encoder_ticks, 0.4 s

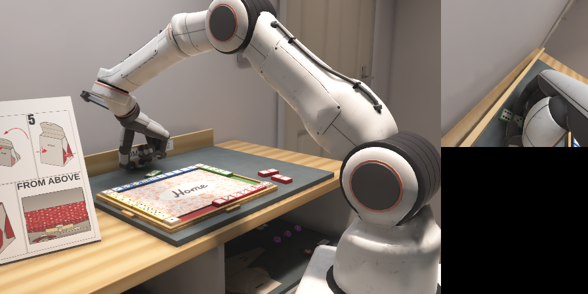R joints 18 45 69 -62 68 88, 743 -345 20, 19 -3 -98, -18 -98 0, 8, tips 24 43 154, 25 85 156, 9 62 104, -14 57 92, -30 56 83. Torso joints 449. Base. Camera 50 648 372, 39 -89 -24, -92 -40 -2
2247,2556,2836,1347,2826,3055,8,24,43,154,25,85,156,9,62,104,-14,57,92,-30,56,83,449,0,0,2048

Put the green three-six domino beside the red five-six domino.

2250,2539,2843,1354,2824,3038,0,25,50,152,26,79,154,9,61,97,-15,57,85,-29,57,78,449,0,0,2048
